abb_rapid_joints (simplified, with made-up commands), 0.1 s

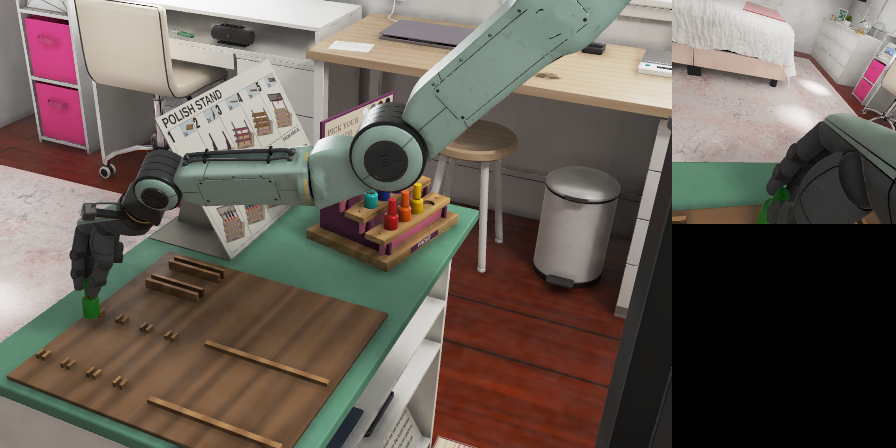R joints 15 35 46 -19 -44 58, 801 -207 86, 26 17 -95, 54 -84 0, 6, tips 19 43 148, 31 66 150, 9 68 150, -13 49 72. Torso joints 706. Base. Camera 480 900 803, -6 -87 -48, -100 6 2
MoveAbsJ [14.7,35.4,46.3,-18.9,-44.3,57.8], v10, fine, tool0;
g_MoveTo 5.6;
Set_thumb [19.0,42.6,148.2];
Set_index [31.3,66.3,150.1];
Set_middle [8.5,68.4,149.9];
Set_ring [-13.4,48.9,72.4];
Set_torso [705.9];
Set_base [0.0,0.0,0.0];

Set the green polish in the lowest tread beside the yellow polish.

MoveAbsJ [15.8,31.6,54.9,-17.8,-49.1,56.2], v400, fine, tool0;
g_MoveTo 0.0;
Set_thumb [20.2,53.4,145.2];
Set_index [29.8,60.1,148.2];
Set_middle [8.1,62.5,147.0];
Set_ring [-13.4,49.9,69.4];
Set_base [0.0,0.1,0.0];
